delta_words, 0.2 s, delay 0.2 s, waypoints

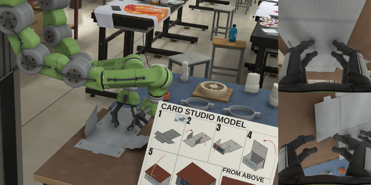R 96 836 1625, -7 97 23, -84 -18 51, 42, tips 18 -30 131, 18 28 130, -18 28 131, -18 -28 131. L -4 875 1727, -9 97 -23, 94 1 -33, 47, tips 19 28 146, 18 -35 147, -18 -28 147, -18 28 147. Base. Camera 897, 3 39 92, 100 -7 0

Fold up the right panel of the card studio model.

R right 19 down 50 near 4 tipnear 7 cw 3 tipleft 3 close 1t500502499i500500500m500500499r500499500 L left 1 down 11 away 1 tipnear 1 tipright 1 close 12t500494499i500510498m500509498r500491498 B500500500
